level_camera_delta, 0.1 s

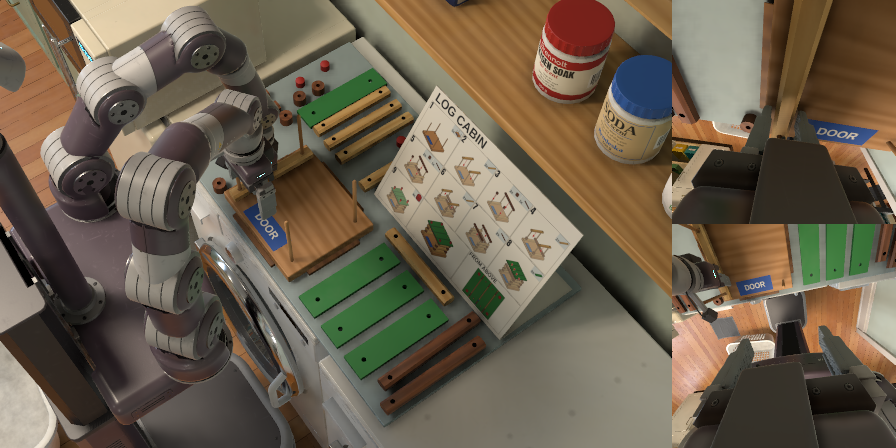R -187 1357 874, 0 100 0, 57 0 -82, 94. L -223 1633 1078, -15 98 -9, 57 1 -82, 35. Base. Camera 1694, -2 86 51, 100 3 0

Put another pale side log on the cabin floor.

R525521487499500501500 L504476500500500500500 B500500500
